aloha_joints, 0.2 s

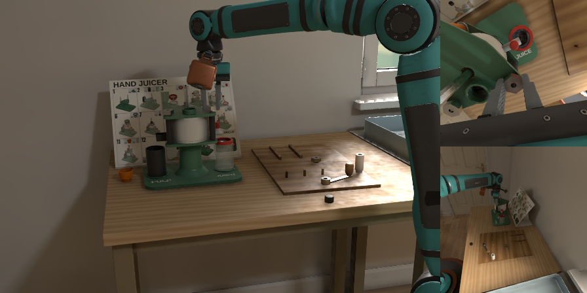R joints -34 8 88 0 84 -128, 628 380 225, 0 0 -100, -31 -95 0, 27. Camera -672 712 505, 92 -25 -29, -27 -96 -3
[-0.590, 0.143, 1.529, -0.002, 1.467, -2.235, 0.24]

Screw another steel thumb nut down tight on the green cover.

[-0.590, 0.143, 1.528, -0.001, 1.469, -1.582, 0.16]
